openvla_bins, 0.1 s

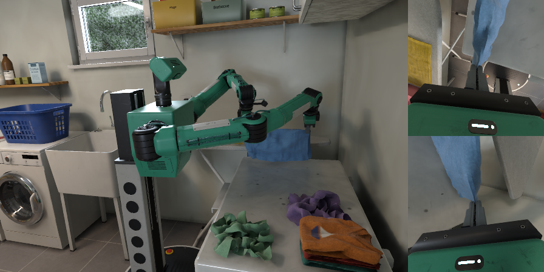R 514 -27 1386, 17 70 69, 18 -71 68, 2. L 227 -31 1461, 11 87 48, -22 50 -84, 2. Base. Camera 551, -6 -96 -26

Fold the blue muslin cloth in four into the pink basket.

128 128 128 128 128 128 3 128 128 128 128 128 128 3 128 128 128
